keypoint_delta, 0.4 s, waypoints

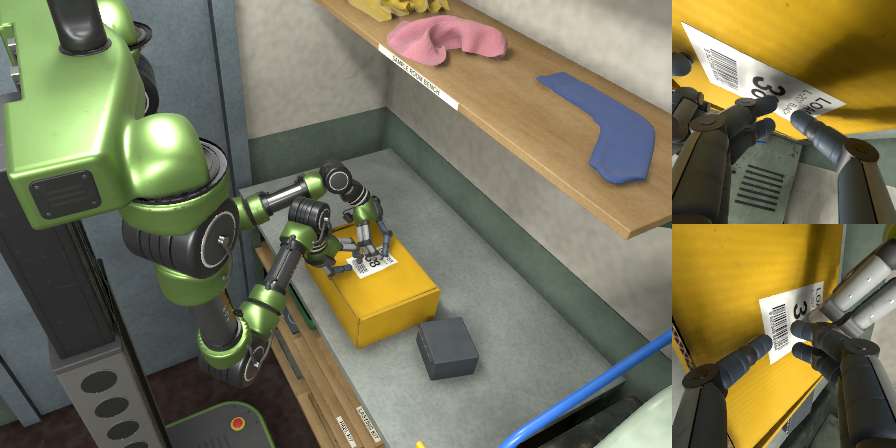R 65 975 947, 66 67 35, 59 -74 31, 17, tips 0 -20 145, 12 15 146, -12 14 146. L 141 982 987, 32 71 -62, 73 23 64, 12, tips 0 15 145, 12 -15 147, -12 -15 147. Base. Camera 1975, 2 67 75, 100 -2 0

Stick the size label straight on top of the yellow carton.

R496499499502498501497505498t500503500i500500500m500500500 L499512498505505508490499495t500511503i500503499m500500500 B500500500
